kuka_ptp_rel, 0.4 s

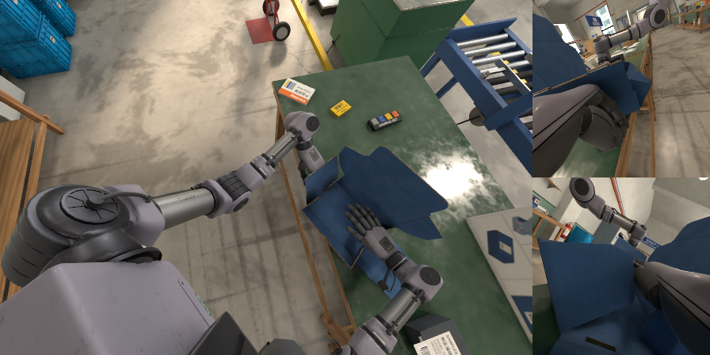R joints 16 8 76 78 -84 -81, 489 -108 832, 4 56 -83, 20 81 56, 29, tips 55 104 74, 30 143 97, 5 153 102, -20 144 97, -44 122 85. L joints 30 1 71 51 -109 -71, 491 139 865, -27 -17 -95, -3 99 -17, 0, tips 15 -47 119, 21 -53 124, 5 -53 123, -11 -51 122, -29 -53 109. Torso joints 510. Base. Camera 198 41 1597, 25 27 -93, 73 -68 0

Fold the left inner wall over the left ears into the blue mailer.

R: PTP_REL {A1 0.00, A2 -0.08, A3 -0.01, A4 -0.05, A5 0.02, A6 -0.01}
R: GRIP(29.1)
L: PTP_REL {A1 0.11, A2 2.65, A3 -0.72, A4 2.20, A5 0.42, A6 -0.40}
L: GRIP(7.4)
L: SET_thumb({thumb_x -1.6, thumb_y 15.5, thumb_z 4.2})
L: SET_index({index_x 0.1, index_y -10.5, index_z 3.7})
L: SET_middle({middle_x 0.0, middle_y -5.0, middle_z 1.2})
L: SET_ring({ring_x 0.2, ring_y -3.7, ring_z 0.0})
L: SET_little({little_x -1.4, little_y -3.0, little_z 0.0})
